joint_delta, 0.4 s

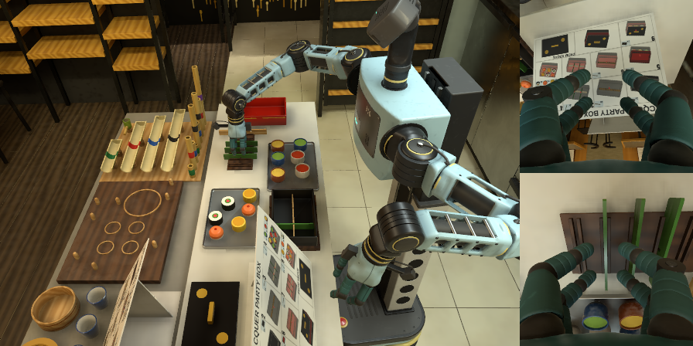R joints 65 61 -82 92 -103 77 -49, 480 -330 858, 0 0 -100, -15 -99 0, 25, tips 18 -21 131, 19 21 131, -19 21 131, -19 -20 131. L joints 91 124 -69 122 -72 90 71, 298 480 1121, 32 -12 -94, 35 94 0, 34, tips 19 25 131, 19 -25 131, -19 -25 131, -19 25 131. Torso joints 730. Base. Camera 490 948 1898, -5 -73 -68, -99 11 -5

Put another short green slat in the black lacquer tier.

R493501498500497488496492t500504500i500495500m500496500r500505500 L500500500500500500500501t500500500i500500500m500500500r500500500 B500500500
